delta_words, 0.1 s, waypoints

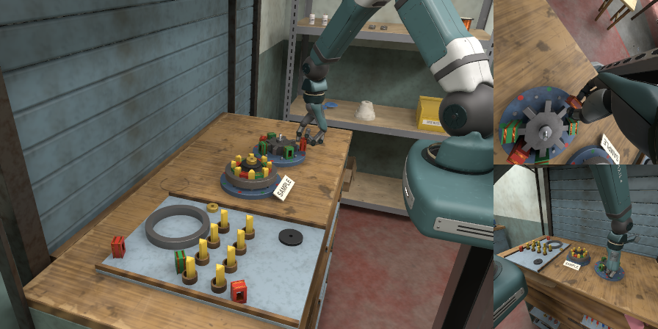R 186 502 1155, -56 82 7, 80 57 -19, 0, tips 16 42 123, 17 70 108, 6 43 75. Base. Camera 571, 1 46 89, 100 -3 0

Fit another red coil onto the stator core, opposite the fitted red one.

R left 1 down 7 tipaway 0t500503499i500499501m500500500 B500500500
